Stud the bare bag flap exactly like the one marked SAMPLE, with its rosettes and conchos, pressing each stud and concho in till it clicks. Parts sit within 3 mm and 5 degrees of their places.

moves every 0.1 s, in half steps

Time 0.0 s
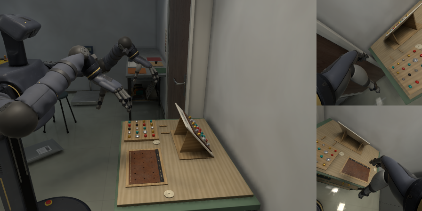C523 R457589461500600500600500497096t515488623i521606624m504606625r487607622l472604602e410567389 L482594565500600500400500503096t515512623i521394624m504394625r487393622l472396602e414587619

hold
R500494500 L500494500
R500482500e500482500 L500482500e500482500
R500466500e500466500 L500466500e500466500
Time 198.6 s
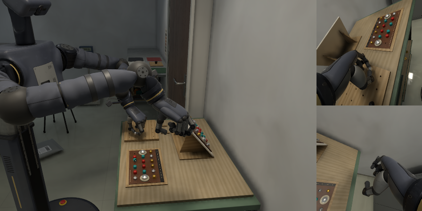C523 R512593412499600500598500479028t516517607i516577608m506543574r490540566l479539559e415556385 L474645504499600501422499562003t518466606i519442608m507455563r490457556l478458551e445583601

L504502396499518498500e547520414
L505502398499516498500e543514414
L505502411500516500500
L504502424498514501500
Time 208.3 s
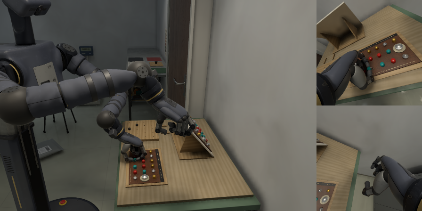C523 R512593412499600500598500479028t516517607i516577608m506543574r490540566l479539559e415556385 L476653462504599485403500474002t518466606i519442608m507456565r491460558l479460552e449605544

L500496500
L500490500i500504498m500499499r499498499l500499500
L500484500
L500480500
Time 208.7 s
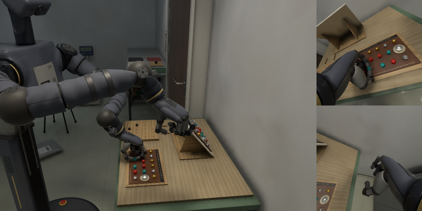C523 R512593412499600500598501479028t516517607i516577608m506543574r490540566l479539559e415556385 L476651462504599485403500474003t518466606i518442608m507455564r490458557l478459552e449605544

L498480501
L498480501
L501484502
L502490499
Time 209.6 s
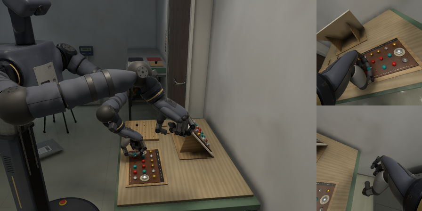C523 R512593412499600500598500479028t516517607i516577608m506543574r490540566l479539559e415556385 L476646462504599485403500475003t518466606i518442608m507455563r490458557l478459552e450603544

L499490498509508497500
L499490496518512496500
L499494496521516494500
L500496496525518493500
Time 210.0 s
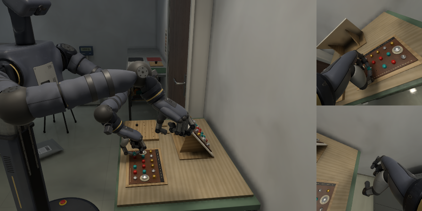C523 R512593412499600500598500479028t516517607i516577608m506543574r490540566l479539559e415556385 L476644462507600498401507485003t518466606i518442608m507455563r490458557l478459552e452600541

L500498496529520492500
L500498496529522492500e509472471
L500498496530522493500
L500498496530522493500
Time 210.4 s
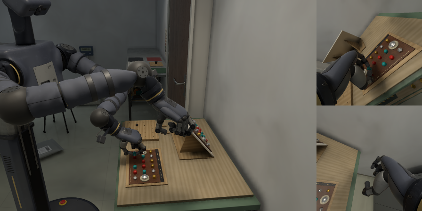C523 R512593412499600500598500479028t516517607i516577608m506543574r490540566l479539559e415556385 L476644462513598516401513501003t518466606i518442608m507455563r490458557l478459552e453595535

L500500496529522492500
L500500496529522492500
L500500496529522492500e492504479
L499500496529522492500e486520484
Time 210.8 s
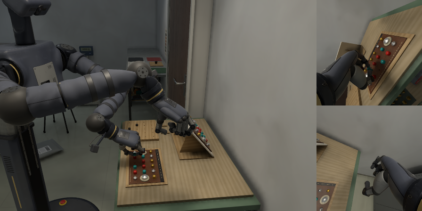C523 R512593412499600500598501479028t516517607i516577608m506543574r490540566l479539559e415556385 L477644461525590536404517524003t518466606i518442608m507455563r490458557l478459552e453593530

L499502498529522492500t501496497e483526487
L499502496529522492500t501497498r500499499l500500499e483524489
L499502496531522491500e482526492
L499502498531522491500e482526492
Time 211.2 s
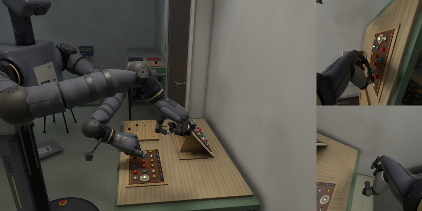C523 R512593412499600500598501479028t516517607i516577608m506543574r490540566l479539559e415556385 L477644461538578550411516543003t518466606i518442608m507455563r490457556l478459551e449598527

L499502498529522492500t500497498e483524495
L499502498529522492500e484524497
L499502498529522492500e483526500
L499502498529522492500e484526502
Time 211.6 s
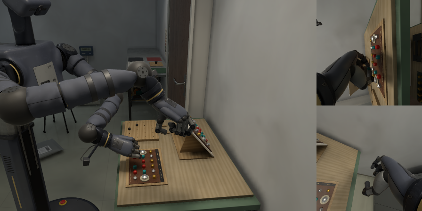C523 R512593412499600500598501479028t516517607i516577608m506543574r490540566l479539559e415556385 L478643461551563558420509560003t518466606i518442608m507455563r490457556l478459551e445604526

L499502498529522492500e484524504
L499502498525520493500e485522506
L500502500521516494500t500497499e488518507
L499506503516510496500
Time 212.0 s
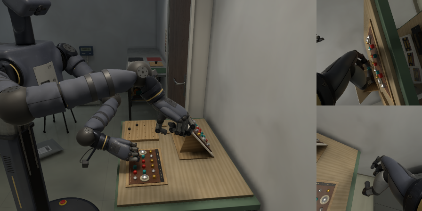C523 R512593412499600500598500479028t516517607i516577608m506543574r490540566l479539559e415556385 L478643461562549561430501571003t518466606i518442608m507455563r490457556l478459551e442609527

L500506500509508497500e493512505
L500508500
L498508501
L500508500
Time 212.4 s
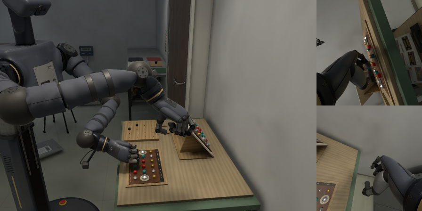C523 R512593412499600500598501479028t516517607i516577608m506543574r490540566l479539559e415556385 L478645461564547561431500573003t518466606i518442608m507455563r490457556l478459551e441610528

L500508500
L500506500
L500504500
hold
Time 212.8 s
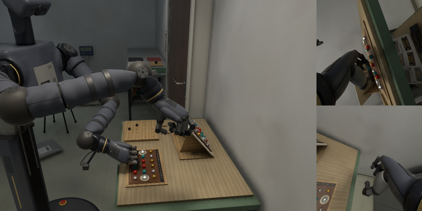C523 R512593412499600500598500479028t516517607i516577608m506543574r490540566l479539559e415556385 L478646461564547561431500573003t518466606i518442608m507455563r490457556l478459551e440611528

hold
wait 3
L501506502
L501510504
L501512504
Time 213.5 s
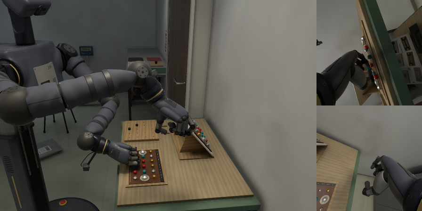C523 R512593412499600500598500479028t516517607i516577608m506543574r490540566l479539559e415556385 L478648461564547561431500573003t518466606i518442608m507455563r490457556l478459551e440611528

L501512502
L500510500
L499506498
L497504499
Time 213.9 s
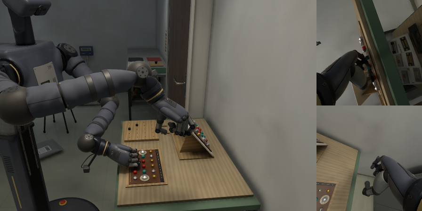C523 R512593412499600500598500479028t516517607i516577608m506543574r490540566l479539559e415556385 L478650461564547561431500573003t518466606i518442608m507455563r490457556l478459551e439612528

L497504499e491508499
Le487514500
L500502500
hold
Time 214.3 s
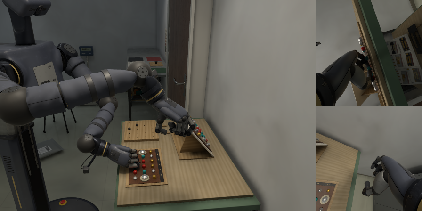C523 R512593412499600500598501479028t516517607i516577608m506543574r490540566l479539559e415556385 L478650461564547561431500573003t518466606i518442608m507455563r490457556l478459551e438614528

hold
hold
hold
hold
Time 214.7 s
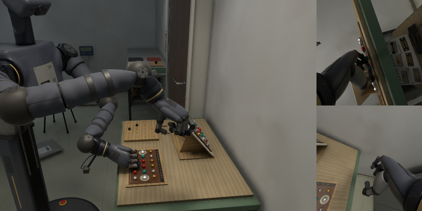C523 R512593412499600500598500479028t516517607i516577608m506543574r490540566l479539559e415556385 L478650461564547561431500573003t518466606i518442608m507455563r490457556l478459551e438614528

Lt500498499i500502499
Lt499500500i500501500
Lt500502500i500499500
Lt501503500i500497500
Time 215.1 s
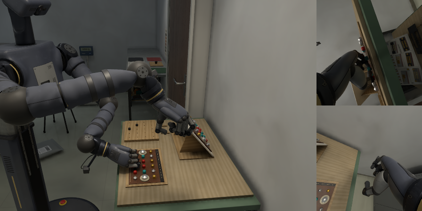C523 R512593412499600500598500479028t516517607i516577608m506543574r490540566l479539559e415556385 L478650461564547561431500573005t517468606i518440608m507455563r490457556l478459551e438614528

Lt501504500i500496500
Lt500503500
Lt500501500i500497500m500501504r500502504l501502502
Lm500500506r500501504l501502505
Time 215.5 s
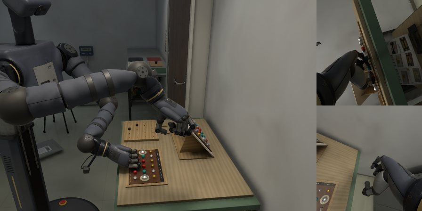C523 R512593412499600500598500479028t516517607i516577608m506543574r490540566l479539559e415556385 L478650461564547561431500573010t518471606i518436608m507456566r490458558l479460552e438614528

Lm499500506r500503504l500501504
Lm499500506r500501505l500501503
Lm500501505r500501505l500500502
Lr500499503
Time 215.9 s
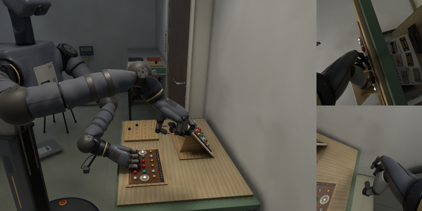C523 R512593412499600500598500479028t516517607i516577608m506543574r490540566l479539559e415556385 L478650461564547561431500573010t518470606i518436608m506456573r490460564l478461557e438614528

L500498500r500500502l501500502
L500494500
L500488500r500500501l500500502
L500484500
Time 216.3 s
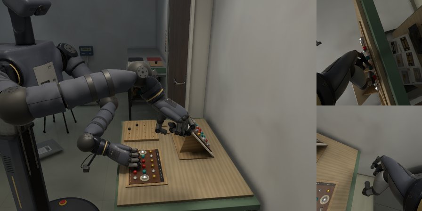C523 R512593412499600500598500479028t516517607i516577608m506543574r490540566l479539559e415556385 L478649461564547561431500573009t518470606i518436608m507456574r490460566l479461559e438614528

L500482500l500500501
L500480500
L498480501499500503500
L499480503496498506500
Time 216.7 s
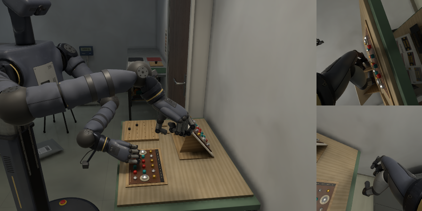C523 R512593412499600500598500479028t516517607i516577608m506543574r490540566l479539559e415556385 L478645461563548560431500573009t518470606i518436608m507456574r490460566l478461559e439613529

L501480502489498510500
L502482499482498515500
L502486499479496518500e514490516
L500488500476496522500e517486517
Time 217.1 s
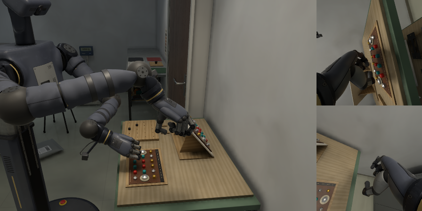C523 R512593412499600500598500479028t516517607i516577608m506543574r490540566l479539559e415556385 L478641461555563554430501571009t518470606i518436608m507456574r490460566l478461559e441612531

L500490500474496522500e510496522
L501494502475496524500
L500494500475496524500
L500492500474496522500
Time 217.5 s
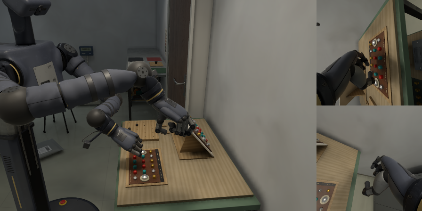C523 R512593412499600500598501479028t516517607i516577608m506543574r490540566l479539559e415556385 L477641460541581541427501569009t518470606i518436608m507456574r490460566l478461559e442612536

L500494500474496522500
L501494502473496525500
L503494501475496524500
L503494501474496522500
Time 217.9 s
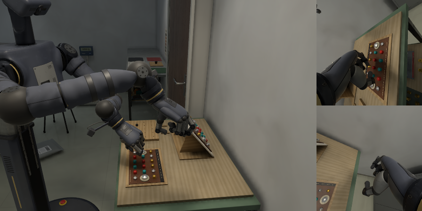C523 R512593412499600500598500479028t516517607i516577608m506543574r490540566l479539559e415556385 L477640459524594525425501566009t518470606i518436608m507456574r490460566l478461559e441615541

L501496502474496522500
L501496502473496525500
L501496502477496523500
L501496502479496518500
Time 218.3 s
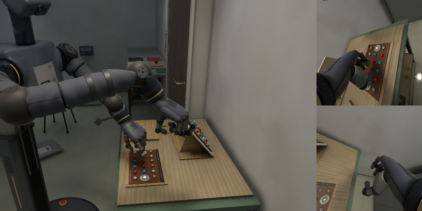C523 R512593412499600500598500479028t516517607i516577608m506543574r490540566l479539559e415556385 L477639459506600508423500564009t518470606i518436608m507456574r490460566l478461559e439617545

L500498500484498514500
L500498500489500510500
L500500500493500505500
hold
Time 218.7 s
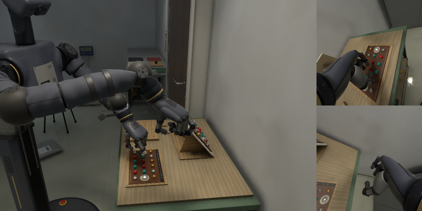C523 R512593412499600500598501479028t516517607i516577608m506543574r490540566l479539559e415556385 L476639459500600500423500563009t518470606i518436608m507456574r490460566l479461559e438619547

hold
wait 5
Lt503498501i499497502m500500501
Lt523487503i498483509m499501515r500501505l500500501
Lt541470496i501450506m497472546r498491535l500501513
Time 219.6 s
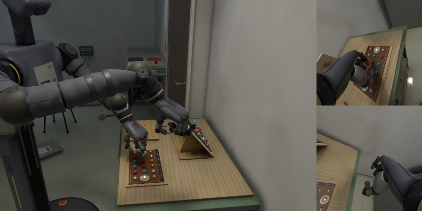C523 R512593412499600500598500479028t516517607i516577608m506543574r490540566l479539559e415556385 L476639459500600500423500563008t532464609i516424615m506458585r490461570l478461560e438619547

Lt543454482i506433491m497419544r493449554l493478540
Lt522446470i507448484m499399513r493405530l482435537
Lt497452469i508476486m501426485r495413499l481423512
Lt487472482i505491492r499452482l487441485
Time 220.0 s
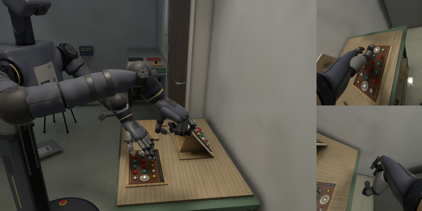C523 R512593412499600500598500479028t516517607i516577608m506543574r490540566l479539559e415556385 L476639459500600500423500563028t565401576i525362603m504356611r483368609l461393598e438619547

Lt492491494i502499500m500494495r500487491l497477485
Lt496507507i494521516m499521513r501506504l500495496
Lt494522513i491554528m499569514r502546516l503520513
Lt484536512i492578520m501595480r505586495l510557513
